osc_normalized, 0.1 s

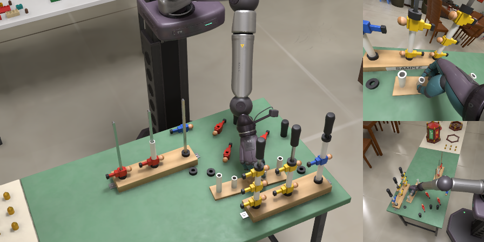R 717 18 50, 17 29 -94, 87 -50 0, 13, tips 15 27 124, 15 68 125, 6 44 74, -10 40 66, -22 39 59. Base. Camera 1781 -709 1464, -68 28 -68, 41 91 -4

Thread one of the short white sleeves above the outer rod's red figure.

[0.000, 0.000, 0.000, 0.000, 0.000, 0.000, 0.84, 0.000, 0.008, 0.000, 0.001, -0.010, 0.000, 0.000, 0.000, 0.000, 0.000, 0.000, 0.000, 0.000, 0.000, 0.000, 0.000, 0.000, 0.000]
